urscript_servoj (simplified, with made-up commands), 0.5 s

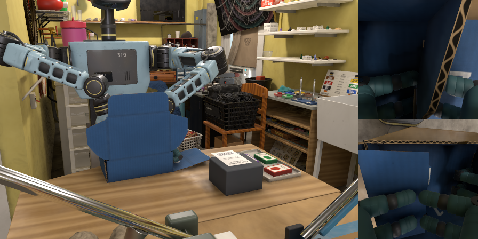R joints 105 32 -118 110 -83 52 161, 436 -44 954, 6 26 -96, -4 97 25, 2, tips 19 -10 107, 19 8 105, -19 10 106, -19 -9 106. L joints 92 30 -116 101 -94 65 163, 437 105 871, 0 2 -100, -3 100 2, 0, tips 18 7 105, 19 -5 105, -19 -5 105, -19 7 105. Torso joints 740. Base. Camera 1385 -194 1290, -91 34 -24, 35 94 -1
right: servoj([1.8365, 0.5640, -2.0555, 1.9124, -1.4457, 0.9136, 2.8050])
right: rq_move(250)
right: set_thumb([0.019, -0.010, 0.107])
right: set_index([0.019, 0.008, 0.105])
right: set_middle([-0.019, 0.010, 0.106])
right: set_ring([-0.019, -0.009, 0.106])
left: servoj([1.6011, 0.5301, -2.0315, 1.7643, -1.6460, 1.1410, 2.8489])
left: rq_move(255)
left: set_thumb([0.018, 0.007, 0.105])
left: set_index([0.019, -0.005, 0.105])
left: set_middle([-0.019, -0.005, 0.105])
left: set_ring([-0.019, 0.007, 0.105])
set_torso([0.740])
set_base([0.000, 0.000, 0.0000])

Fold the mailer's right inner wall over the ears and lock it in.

right: servoj([1.8373, 0.5679, -2.0580, 1.9095, -1.4447, 0.9197, 2.7970])
right: rq_move(225)
right: set_thumb([0.019, -0.015, 0.110])
right: set_index([0.019, 0.014, 0.109])
right: set_middle([-0.019, 0.015, 0.109])
right: set_ring([-0.019, -0.015, 0.109])
left: servoj([1.5850, 0.5261, -2.0439, 1.7592, -1.6607, 1.1268, 2.8527])
left: set_thumb([0.019, -0.005, 0.096])
left: set_index([0.019, 0.012, 0.089])
left: set_middle([-0.019, 0.012, 0.089])
left: set_ring([-0.019, -0.012, 0.088])
set_torso([0.739])
set_base([0.000, 0.000, -0.0001])
